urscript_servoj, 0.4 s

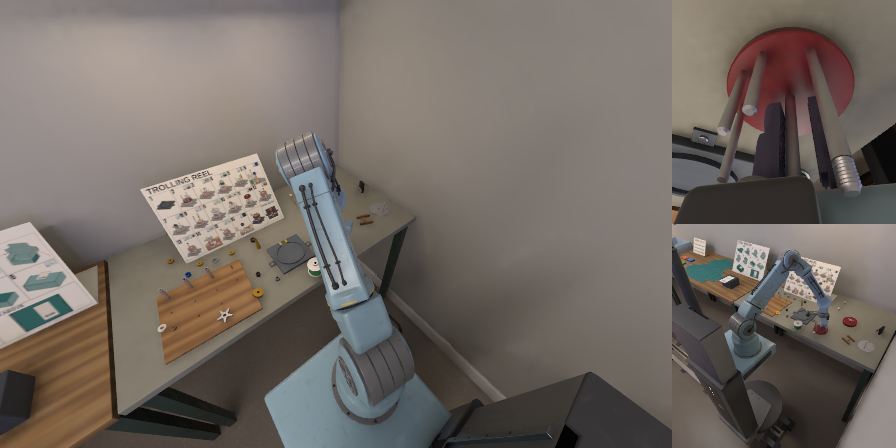R joints 10 48 -26 106 25 39 -17, 505 -234 835, 0 0 -100, -78 -63 0, 17. Torso joints 521. Base. Camera 5 134 1512, 57 -44 -70, -61 -79 0
servoj([0.1683, 0.8367, -0.4487, 1.8579, 0.4448, 0.6834, -0.3011])
rq_move(193)
set_torso([0.521])
set_base([0.000, 0.000, 0.0000])

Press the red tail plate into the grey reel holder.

servoj([0.1747, 0.8414, -0.4434, 1.8611, 0.4519, 0.6735, -0.3054])
